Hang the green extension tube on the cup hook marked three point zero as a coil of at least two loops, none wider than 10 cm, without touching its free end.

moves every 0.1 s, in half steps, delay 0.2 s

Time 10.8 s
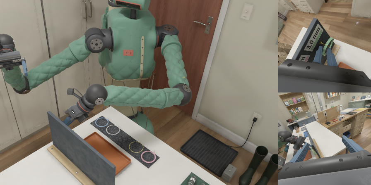C537 R379657468542524412410502457110e334747581 L432703447433573483534550579016e572701520

L546456519
L560446528e540492504
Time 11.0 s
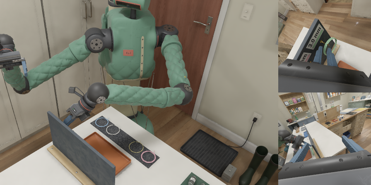C537 R379657468542524412410502457110e334747581 L434700447433573483534550579016e573700520

L569444537e548496506
L571448542
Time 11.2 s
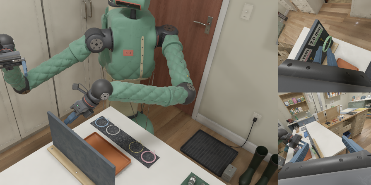C537 R379657468542524412410502457110e334747581 L439696449433573482534551579016e578699520

L570456546
L557468545
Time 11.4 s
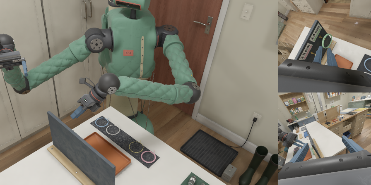C537 R379656468542524412410502457110e334747581 L446690453433572482534551579016e584698521

L542478535
L522488520
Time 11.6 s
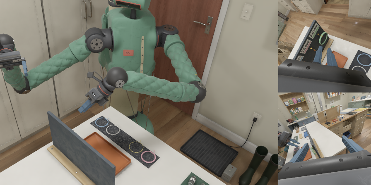C537 R379656468542524412410502457110e334747581 L454685457433572482534551579016e592697522

L508494509
hold
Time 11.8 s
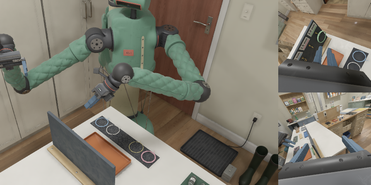C537 R379656468542524412410502457110e334747581 L458683461433572482534551579016e597697523

R501496504
hold
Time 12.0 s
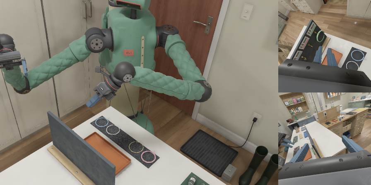C537 R379656468542524412410502457110e334747581 L459683462433572483534551579016e597696524

hold
hold
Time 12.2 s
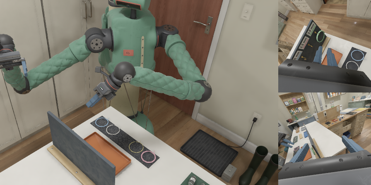C537 R379657467542524412410503457110e334747581 L459683462433573483534550579016e598696524

hold
hold
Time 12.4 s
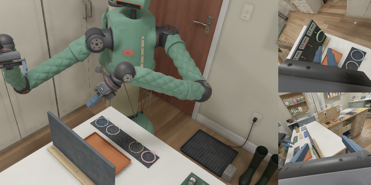C537 R379657468542524412410502457110e334747581 L459683462433573483534550579016e598696524

hold
hold
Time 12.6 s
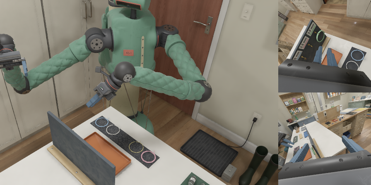C537 R379657468542524412410502457110e334747581 L459683462433573483534550579016e598696524

hold
hold
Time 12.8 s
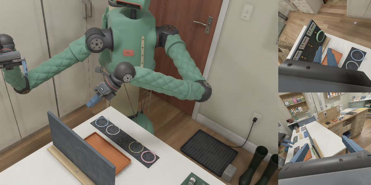C537 R379657468542524412410502457110e334747581 L459683462433573483534550579016e598696524

hold
hold
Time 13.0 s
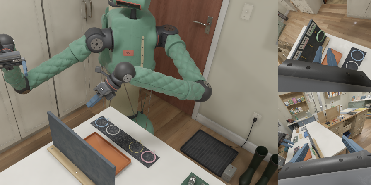C537 R379657468542524412410502457110e334747581 L459683462433573483534550579016e598696524

hold
hold
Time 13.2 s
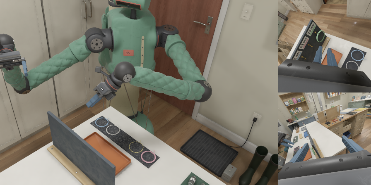C537 R379657468542524412410502457110e334747581 L459683462433573483534550579016e598696524

done
